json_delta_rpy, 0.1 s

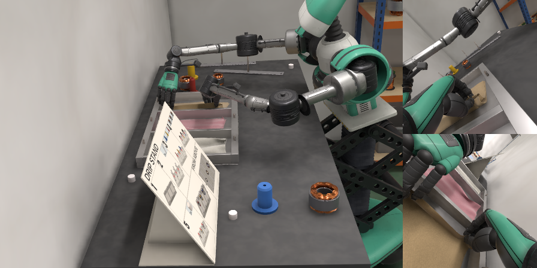R 716 -151 40, 20 8 -98, 19 98 12, 0, tips 15 40 124, 21 51 126, 3 49 125, -13 47 122, -28 48 109. L 531 -124 34, -5 -32 -94, 18 93 -33, 0, tips 16 -49 121, 19 -62 126, 3 -56 125, -13 -52 122, -28 -54 109. Base. Camera 768 1659 845, -8 -88 -46, -99 13 -7

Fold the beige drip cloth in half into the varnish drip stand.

{"right": {"position": {"x": -0.2, "y": 0.5, "z": -0.4}, "rotation": {"roll": -0.9, "pitch": 0.1, "yaw": 0.0}}, "left": {"position": {"x": 0.3, "y": 0.0, "z": 0.4}, "rotation": {"roll": -2.1, "pitch": 0.5, "yaw": -0.1}}}
